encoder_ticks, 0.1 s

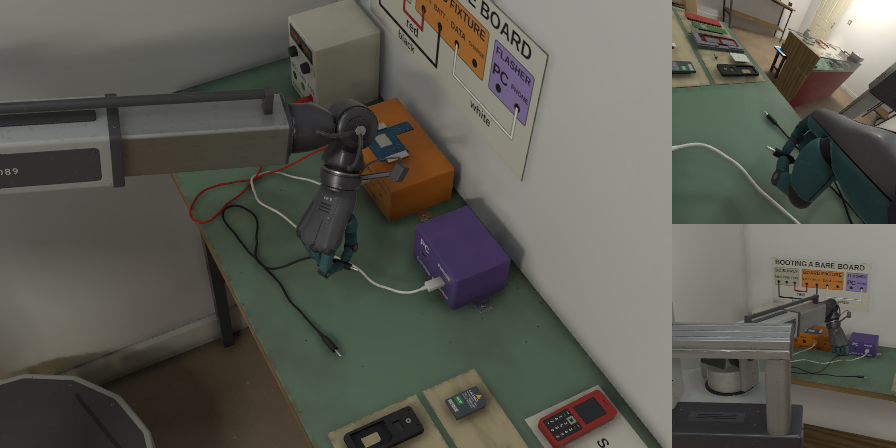R joints 28 82 214 -29 -102 140, 568 -398 908, 9 -15 -98, -97 -25 -5, 0, tips 17 37 104, 19 56 103, 7 33 70, -8 29 65, -17 31 57. Torso joints 702. Camera -9 -1044 1994, 44 50 -75, 74 -67 -1
2370,2983,214,1713,886,3639,0,17,37,104,19,56,103,7,33,70,-8,29,65,-17,31,57,702

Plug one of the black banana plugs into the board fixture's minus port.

2325,2986,197,1700,919,3590,0,19,49,97,22,45,96,7,33,70,-8,29,63,-16,30,57,702
